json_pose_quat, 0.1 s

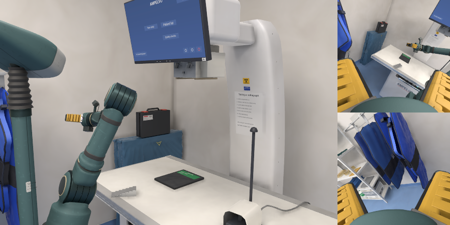R 420 -323 455, 91 38 -13, 32 -88 -35, 87. L 388 308 587, 35 -94 -7, -90 -35 24, 87. Camera -894 184 689, 76 -63 -14, -64 -77 0
{"right": {"position": [0.420, -0.323, 0.455], "rotation": [0.244, -0.752, -0.012, -0.612], "gripper": 0.087}, "left": {"position": [0.388, 0.308, 0.587], "rotation": [0.455, 0.647, -0.342, 0.508], "gripper": 0.087}}

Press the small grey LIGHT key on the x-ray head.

{"right": {"position": [0.403, -0.352, 0.480], "rotation": [0.172, -0.760, 0.029, -0.626]}}
